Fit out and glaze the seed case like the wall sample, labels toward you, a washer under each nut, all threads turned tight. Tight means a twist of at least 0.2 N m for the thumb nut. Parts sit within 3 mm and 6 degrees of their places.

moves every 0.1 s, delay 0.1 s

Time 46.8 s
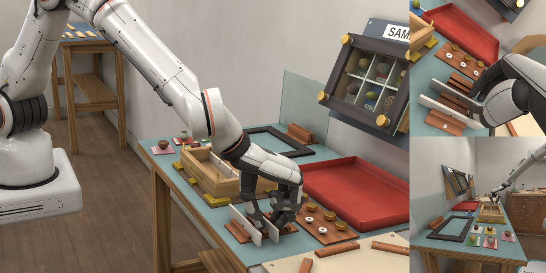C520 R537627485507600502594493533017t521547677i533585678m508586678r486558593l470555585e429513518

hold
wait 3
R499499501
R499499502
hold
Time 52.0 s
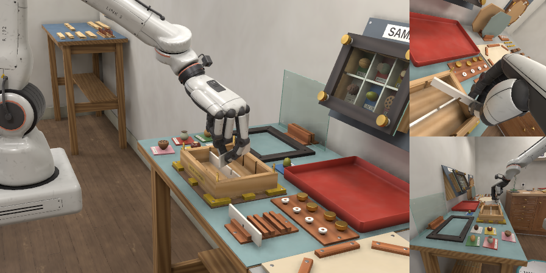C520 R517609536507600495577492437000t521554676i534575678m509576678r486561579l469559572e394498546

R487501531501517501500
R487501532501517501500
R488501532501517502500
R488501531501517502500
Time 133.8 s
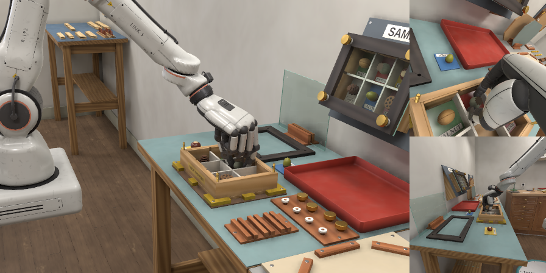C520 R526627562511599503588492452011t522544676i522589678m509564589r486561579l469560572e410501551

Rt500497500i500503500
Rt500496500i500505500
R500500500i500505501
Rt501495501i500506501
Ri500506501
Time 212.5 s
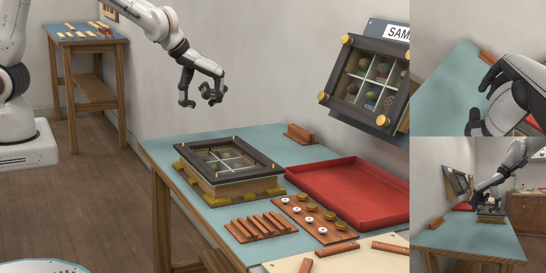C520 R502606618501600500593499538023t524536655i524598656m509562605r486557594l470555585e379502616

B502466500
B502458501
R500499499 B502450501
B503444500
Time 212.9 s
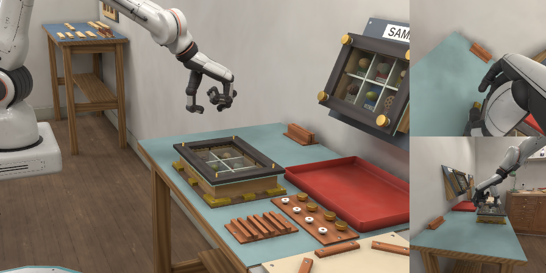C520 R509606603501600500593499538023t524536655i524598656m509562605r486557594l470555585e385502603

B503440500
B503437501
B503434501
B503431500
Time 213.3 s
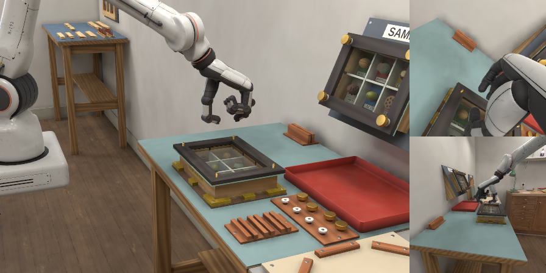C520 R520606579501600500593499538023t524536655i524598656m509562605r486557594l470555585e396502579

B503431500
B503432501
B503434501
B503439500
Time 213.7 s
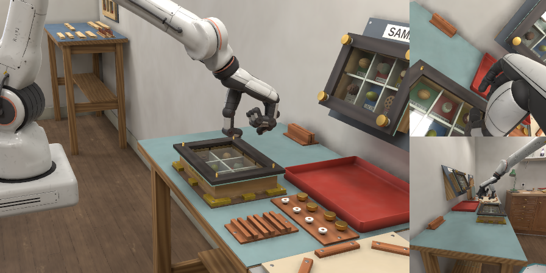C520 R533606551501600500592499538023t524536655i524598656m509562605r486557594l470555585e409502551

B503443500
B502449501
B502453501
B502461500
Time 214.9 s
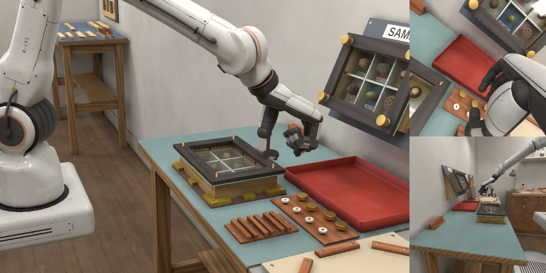C520 R549606518501600500592499538023t524536655i524598656m509562605r486557594l470555585e427502514

R500501500500497500500t501505500i501495500
R500503501500493500500
R501505502500490500500i500495500
R501506502500487500500t500502500i500495500
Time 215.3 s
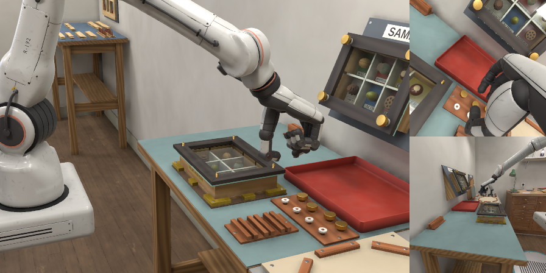C520 R550607518501600500590500545017t524540655i525593656m509562605r486557594l470555585e428502514

R501508503501484500500i500495500
R501509503501483500500t500502500
R502509502500483500500t500503500
R502509502500483500500t500504500
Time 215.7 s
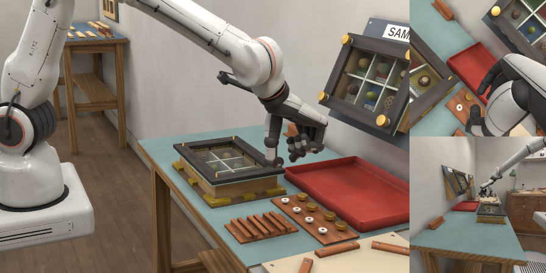C520 R550611519501600500576499565012t525542655i525589656m509562605r486557594l470555585e435505512

R502509503501484500500t500503498i501495498m500500499r500500499l500500499
R501512503501485500500t500501500i500499500m499500500r500500501l501500500
R500518502500489500500t500502499i500497499m500500499r500500499l501500499
R500525501500493500500t500500501i500502501m500500501r500500501l501500501
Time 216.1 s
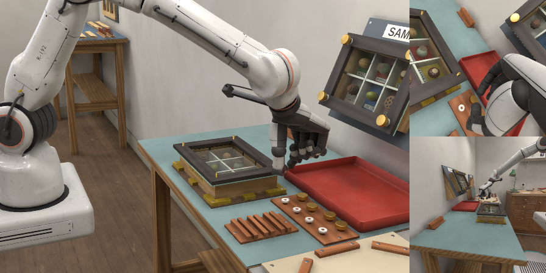C520 R552616521501600500558499581008t525545654i525586656m509561605r486557594l470555584e443509509

R499528501i500502501
R499528500500499500500
R499523500
R499515500
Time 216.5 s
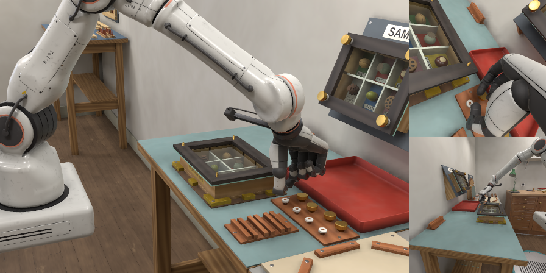C520 R552629521500600500554500584008t525545655i525588657m509561605r486557594l470555585e450513508

R498507500
hold
R499499500
hold
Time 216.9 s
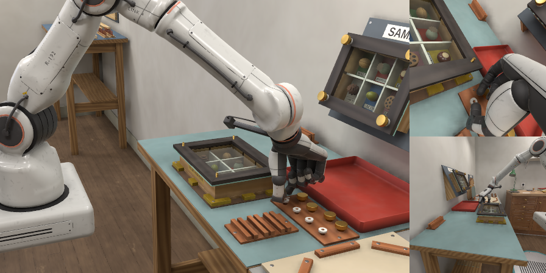C520 R552632521501600500554500584008t525545655i525588657m509562606r486557594l470555585e452514508

hold
hold
R499498501
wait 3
R499504500
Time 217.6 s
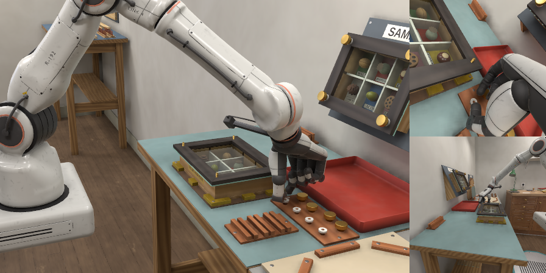C520 R552632521501600500554500584008t525545655i525588657m509561606r486557594l470555585e451514508

R498509500
R498511500500500501500
R499509500
R499505500
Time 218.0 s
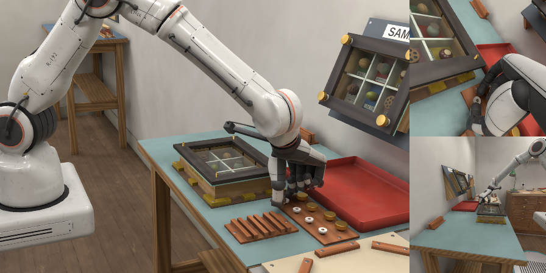C520 R552636521500600500554500584008t525545655i525588657m509561606r486557594l470555585e453515507

hold
hold
R499501500
R499502500500499499500i499500500
hold
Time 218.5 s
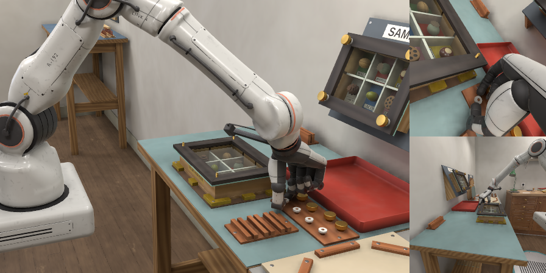C520 R552637521500600500554500584008t525545655i525588656m509561606r486557594l470555585e454516507

R499501499
Ri499501501
hold
Rt500503500i500499501
Rt499505500i500496501
hold
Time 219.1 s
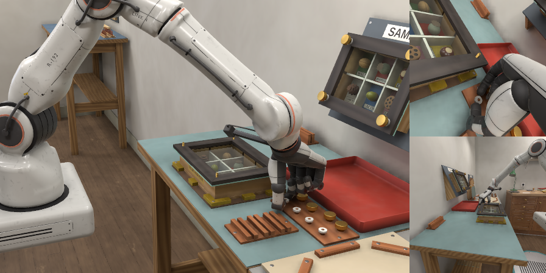C520 R552637521501600500553500585008t525546655i525588656m509561605r486557594l470555585e454516507

Rt500499500i501496501
Ri500496501
Rt501499499i500500501
Rt501503499i500500499m500500498r500500498l500501498
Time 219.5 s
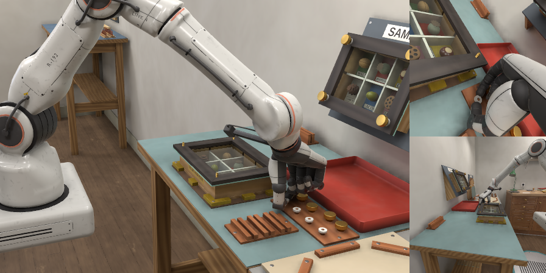C520 R552637521501600500554499584004t524547655i526584656m509561605r486557594l470555585e454516507

Rt500505498i500499499m500499495r500500496l501500496
Rr500500496l501500496
Rt500503499i500497500m500500495r500500496l501501496
Rm500500495r500500496l501501496
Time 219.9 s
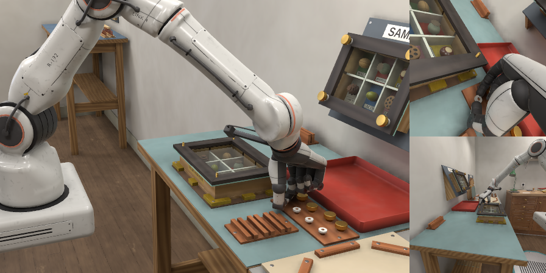C520 R552637521501600500554500584002t524549654i526584655m509561601r486557591l470555582e454516507

Rr500500496
Rm500500496r500501496l500501497
R499500500t500503499m500501496r500501496l500501497
R499496500
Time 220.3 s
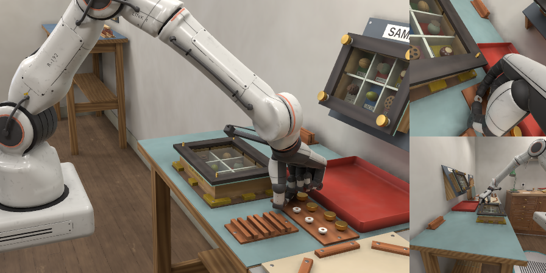C520 R552637521501600500554500584002t524549654i526583656m509561596r486557586l470557577e454516507

R499490500m500501497r499501497l500501498
R499482500
R499475500
R498466502i501497498m500501499r500502499
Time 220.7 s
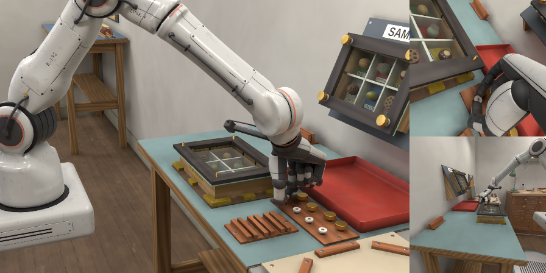C520 R552633521501600500553500585003t524549654i525583656m509562592r486558583l469558575e452515508

R497460507
R491467521
R485479535
R482490543
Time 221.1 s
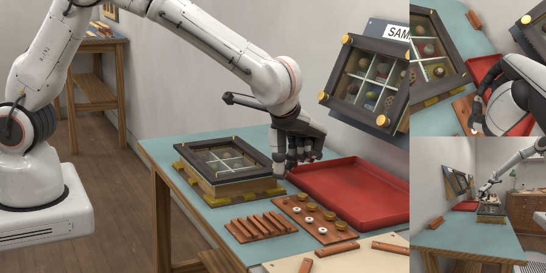C520 R550618525501600500553499584003t524549654i526583656m509563591r486560582l469558574e445510510

R481497545
R481500545
R481499545
R481499545
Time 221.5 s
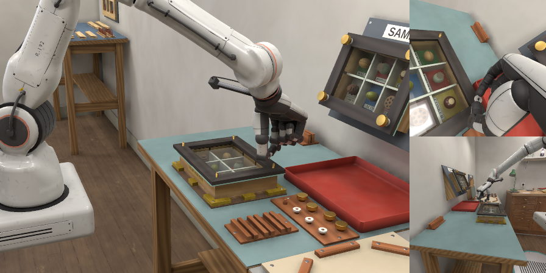C520 R542616545501600499554500584003t524549654i526583656m509563591r486560582l469558574e437505517

R481499545
R481499545
R481499545
R480499546
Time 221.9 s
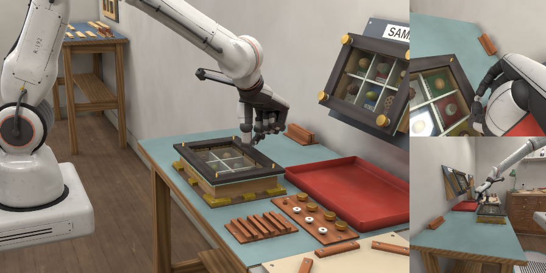C520 R535616565501600499554500584003t524549654i526583656m509563591r486560582l469558574e431503522

R481498545
R483499540
R485500535
R490503522502500500500
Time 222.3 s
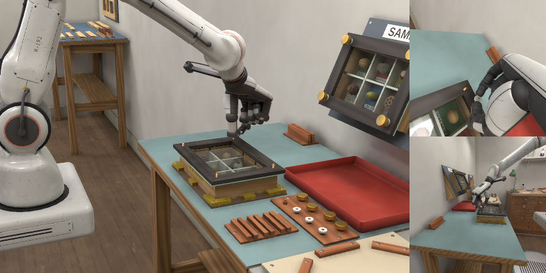C520 R527616585500600499554500584003t524549654i526583656m509563591r486560582l469558574e427502526

R495506510
R498505502
hold
hold
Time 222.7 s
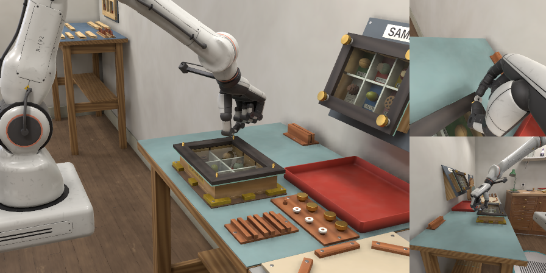C520 R524618592500600500554500584003t524549654i526583656m509563591r486560582l469558574e427503528

hold
hold
hold
R500500499
hold
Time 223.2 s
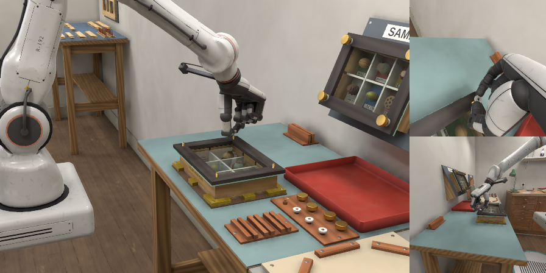C520 R524618592500600501554499584003t524549654i526583656m509563591r486560582l469558574e427503528

R500499499
Rt501503499i500497499
hold
hold
R499502499500501499500
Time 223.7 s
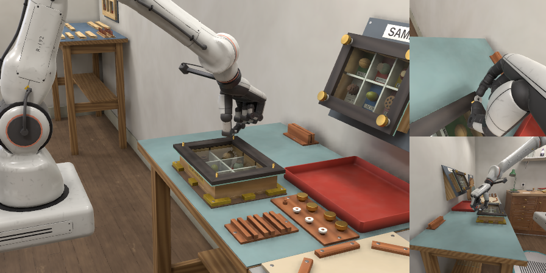C520 R524618592500600501554499584003t524549654i526583656m509563591r486560582l469558574e428503528

R499505499
R499505499
R500505499500500499500
R499504499
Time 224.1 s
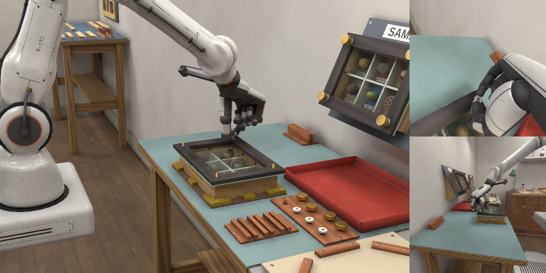C520 R524620592501600501554499584003t524549654i526583656m509563591r486560582l469558574e428503528

R499503499
R499501499
hold
hold
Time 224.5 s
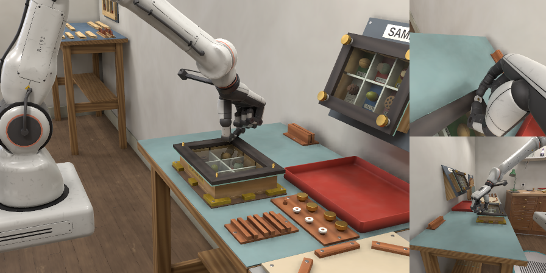C520 R524622592502600501554498584003t524549654i526583656m509563591r486560582l469558574e428503528

Rt500502500i500498500
Rt500501500i500499500
Rt500499500i500501500
Rt500498500i500502500
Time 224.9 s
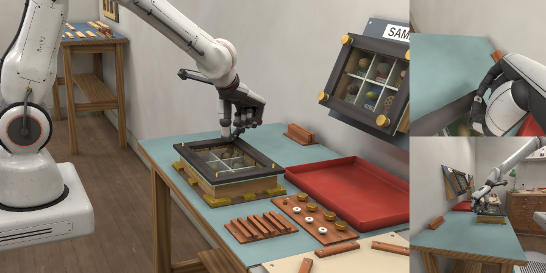C520 R524621591502600501554498584003t524548655i526583656m509563591r486560582l469558574e428503528

Rt500497500i500503500
Rt500497500i499503500
Rt500496500i499504500
Ri499504500
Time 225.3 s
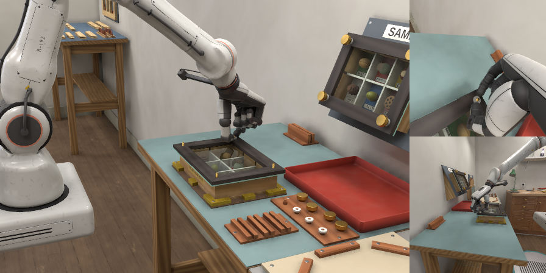C520 R524622591502600501554498584008t524546654i525586655m509563591r486560582l469558574e428503528

hold
hold
Rt501499500
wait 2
Rt500501500
hold
R500495499t500503499i500500501m499499514r500497512l501497510
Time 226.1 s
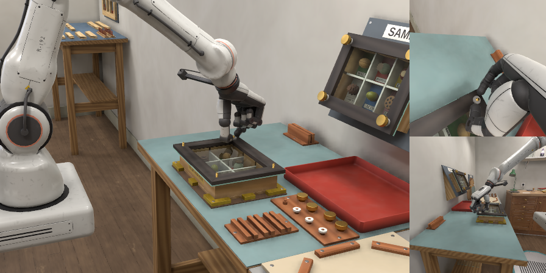C520 R524622591502600501554498584012t525543654i525589655m509563591r486560582l469558574e428503528

R500487499t500508497i501494498m500499511r500498509l501498507
R504483490500499500500t501512496i502490496m500500503r500500502l501500502
R509487475500498500500t501511497i502490496m500500496r500500496l501501496
R515493462500497500500t499495503i499504503m500500503r500500503l500500503
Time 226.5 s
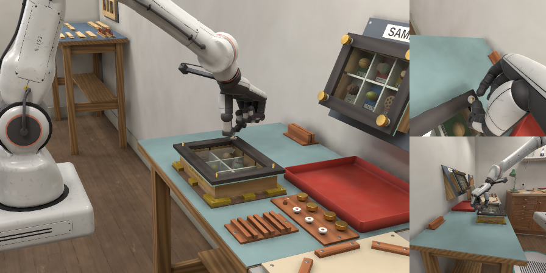C520 R525617588502600501553498585000t525552651i526582653m509562599r486558588l470557580e427502527

R518497456500496501500m500500508r500501505l500498506
R518499453500495501500r500501505
R518500452500495501500r500499502
R518500452499496501500
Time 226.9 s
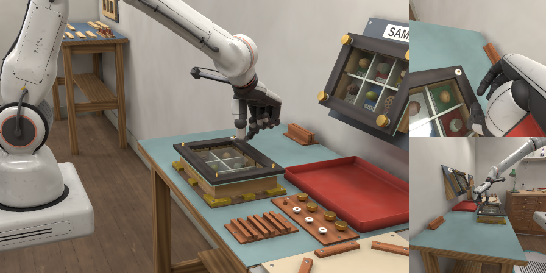C520 R533616569502600501548498588008t524546655i525588657m509562605r486558593l470555585e430503523

R519500453499496500500r500499501
R519499453499495500500
R518500454499495501500
R519500452499496501500
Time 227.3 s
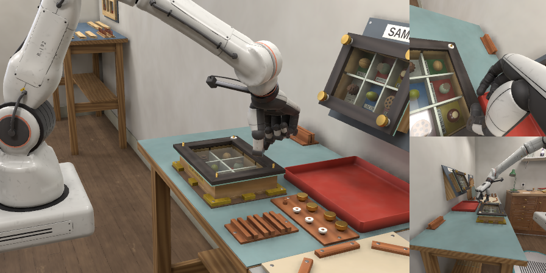C520 R542615548502600501541498591009t524545655i525588657m509562606r486557594l470555585e438506518

R519500453499496500500
R518499454499496500500
R518500454499496500500
R518500453499495500500
